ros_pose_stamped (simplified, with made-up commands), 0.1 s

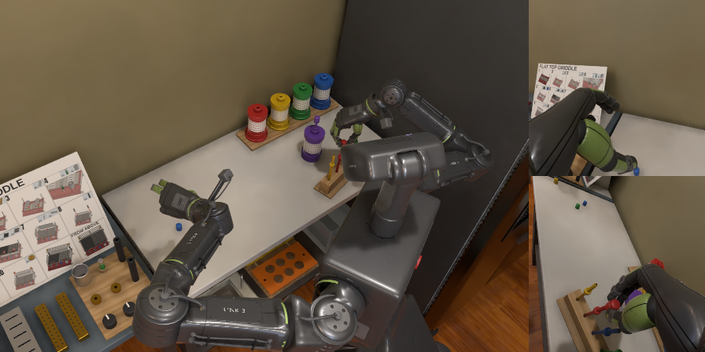R 249 -444 1025, 0 0 -100, 92 39 0, 9, tips 15 34 124, 24 59 125, 7 58 125, -10 43 56, -22 42 51. L 531 19 1084, 39 -52 -76, -92 -25 -30, 80, tips 15 1 124, 23 -94 125, 6 -94 125, -10 -40 66, -22 -39 60. Base. Camera -28 694 2148, 28 -60 -75, -88 -48 5
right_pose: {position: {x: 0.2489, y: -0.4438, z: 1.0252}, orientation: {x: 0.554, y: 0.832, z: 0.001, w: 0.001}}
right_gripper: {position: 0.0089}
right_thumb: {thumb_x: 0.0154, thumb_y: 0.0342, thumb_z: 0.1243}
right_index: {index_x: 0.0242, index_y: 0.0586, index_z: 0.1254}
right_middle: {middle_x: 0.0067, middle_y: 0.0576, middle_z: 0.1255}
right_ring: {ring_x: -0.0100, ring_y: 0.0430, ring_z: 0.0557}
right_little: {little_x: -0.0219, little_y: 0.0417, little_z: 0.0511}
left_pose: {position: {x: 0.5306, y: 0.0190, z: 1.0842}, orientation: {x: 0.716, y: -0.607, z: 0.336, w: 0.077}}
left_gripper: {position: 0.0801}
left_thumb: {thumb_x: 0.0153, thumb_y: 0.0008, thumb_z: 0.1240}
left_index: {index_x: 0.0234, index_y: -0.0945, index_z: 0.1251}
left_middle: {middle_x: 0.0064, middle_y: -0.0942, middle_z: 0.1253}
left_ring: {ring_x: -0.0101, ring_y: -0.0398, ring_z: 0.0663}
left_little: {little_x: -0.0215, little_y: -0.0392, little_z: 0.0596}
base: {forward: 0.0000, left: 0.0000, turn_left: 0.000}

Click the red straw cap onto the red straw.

right_pose: {position: {x: 0.2490, y: -0.4432, z: 1.0256}, orientation: {x: 0.554, y: 0.832, z: 0.001, w: 0.002}}
right_gripper: {position: 0.0000}
right_thumb: {thumb_x: 0.0155, thumb_y: 0.0447, thumb_z: 0.1212}
right_index: {index_x: 0.0230, index_y: 0.0535, index_z: 0.1231}
right_middle: {middle_x: 0.0063, middle_y: 0.0515, middle_z: 0.1227}
right_ring: {ring_x: -0.0102, ring_y: 0.0433, ring_z: 0.0555}
right_little: {little_x: -0.0214, little_y: 0.0413, little_z: 0.0517}
left_pose: {position: {x: 0.5305, y: 0.0190, z: 1.0841}, orientation: {x: 0.716, y: -0.607, z: 0.336, w: 0.078}}
left_gripper: {position: 0.0806}
left_thumb: {thumb_x: 0.0151, thumb_y: 0.0012, thumb_z: 0.1240}
left_index: {index_x: 0.0235, index_y: -0.0951, index_z: 0.1254}
left_middle: {middle_x: 0.0063, middle_y: -0.0950, middle_z: 0.1249}
left_ring: {ring_x: -0.0100, ring_y: -0.0398, ring_z: 0.0657}
left_little: {little_x: -0.0208, little_y: -0.0393, little_z: 0.0592}
